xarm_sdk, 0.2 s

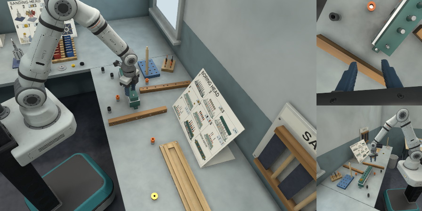R 479 -151 152, 0 0 -100, 97 23 0, 43. Base. Camera -95 -858 1019, 51 45 -73, 69 -72 4
arm.set_servo_cartesian([478.8, -151.3, 151.5, 180.0, -0.2, 103.5])
arm.set_gripper_position(335)
base.move(0.0, 0.0, 0.0)

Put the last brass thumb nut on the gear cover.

arm.set_servo_cartesian([449.5, -202.3, 148.0, 180.3, 0.1, 105.9])
